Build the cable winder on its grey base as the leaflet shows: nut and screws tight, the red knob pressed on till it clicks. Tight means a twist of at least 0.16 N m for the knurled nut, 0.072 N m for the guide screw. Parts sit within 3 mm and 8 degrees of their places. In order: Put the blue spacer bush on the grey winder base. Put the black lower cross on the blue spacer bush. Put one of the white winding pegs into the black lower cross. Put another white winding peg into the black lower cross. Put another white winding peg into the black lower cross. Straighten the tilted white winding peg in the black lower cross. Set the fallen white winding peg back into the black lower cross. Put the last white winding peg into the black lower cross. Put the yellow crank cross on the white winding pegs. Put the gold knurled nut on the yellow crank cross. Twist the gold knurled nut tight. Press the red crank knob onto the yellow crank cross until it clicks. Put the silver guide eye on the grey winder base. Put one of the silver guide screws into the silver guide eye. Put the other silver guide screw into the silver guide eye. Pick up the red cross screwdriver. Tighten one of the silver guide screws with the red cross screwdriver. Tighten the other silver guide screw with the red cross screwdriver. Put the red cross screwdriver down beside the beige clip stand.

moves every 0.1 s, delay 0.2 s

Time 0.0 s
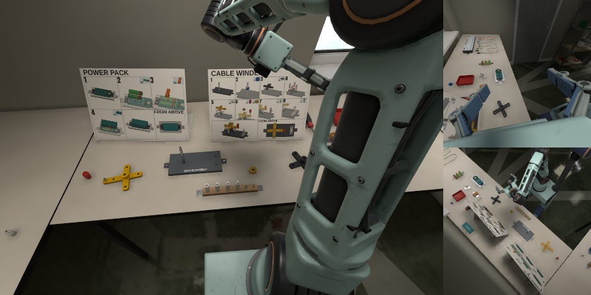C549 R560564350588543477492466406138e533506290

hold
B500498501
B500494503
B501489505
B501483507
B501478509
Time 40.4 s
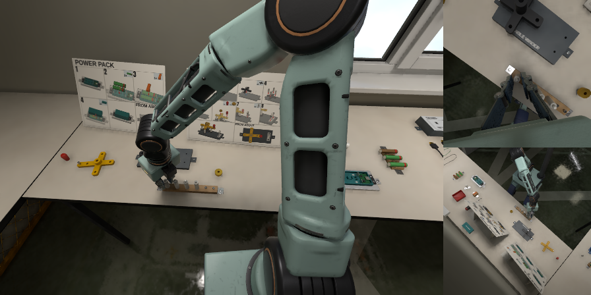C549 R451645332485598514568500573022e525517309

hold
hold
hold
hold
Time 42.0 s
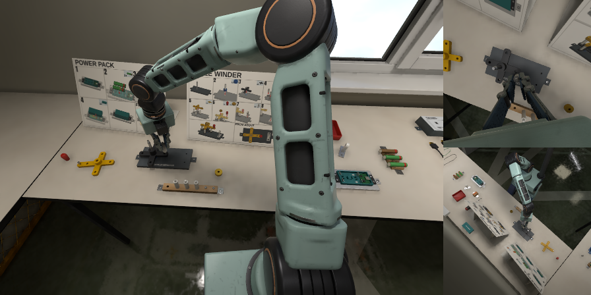C549 R444633367487598515587503550013e525525320

R474504518502510499500
R477511506502506500500
R486512501502503500500
R493509499
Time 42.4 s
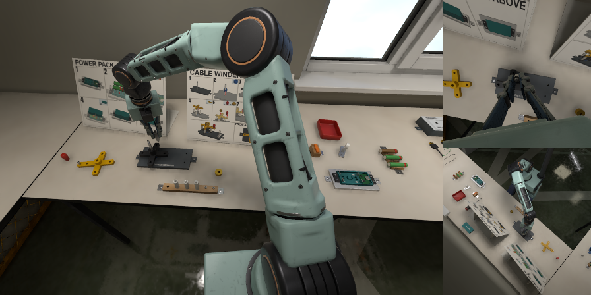C549 R434632378492598517594501535013e513533326

R498506499
hold
hold
R499500500
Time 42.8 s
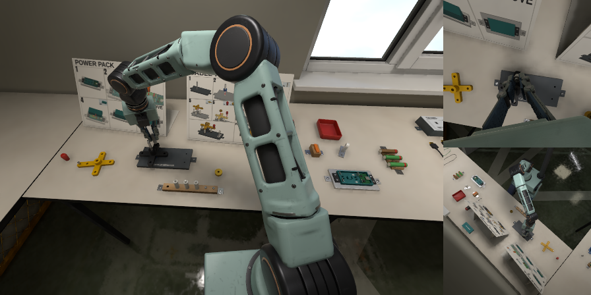C549 R431636378493598519594501533013e509536326

hold
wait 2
R500501500
R500503500499500500500
R500505500
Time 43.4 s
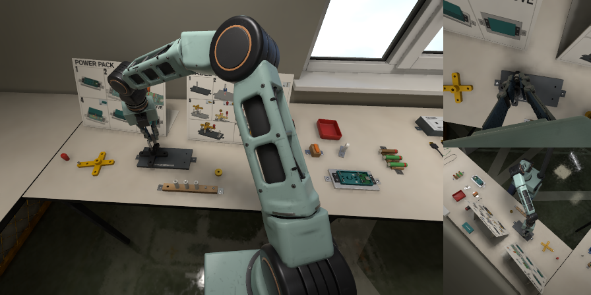C549 R431636378493598519594501533013e509536326

R500506500
R499506500
R500506500
R500504500
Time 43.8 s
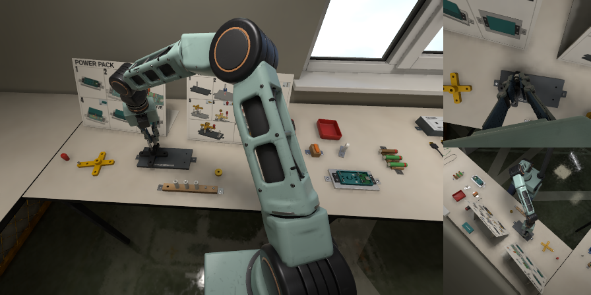C549 R431638378493598518594501533013e508537327

hold
hold
R500500500500500500515
R500500500500500500509
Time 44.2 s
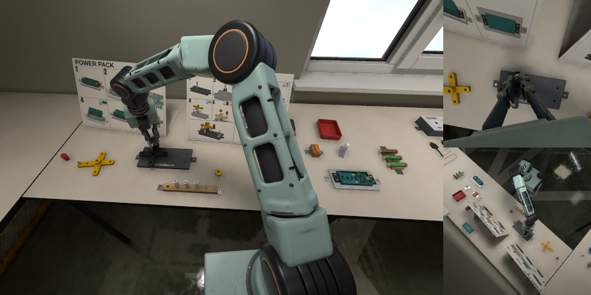C549 R431639378493598518594501533013e508538328

hold
hold
R500498499
R501491498e504497499
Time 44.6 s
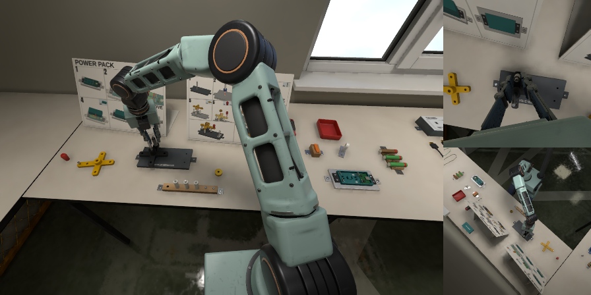C549 R431639378493598518594501533022e508538328

R502482497e506494496
R503477497e506491494
R506477496500500499500
R516486496500501499500
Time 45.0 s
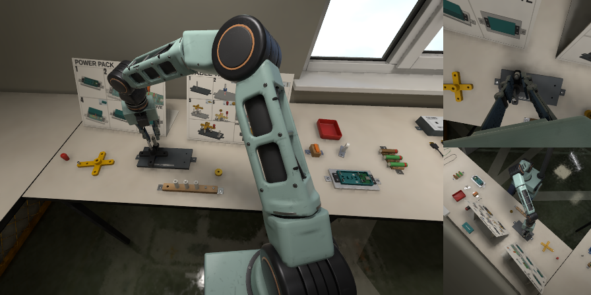C549 R431634377493598518594501533022e510536327

R527496495500502500500
R534500489501502501500
R538500482501501501500
R538500481
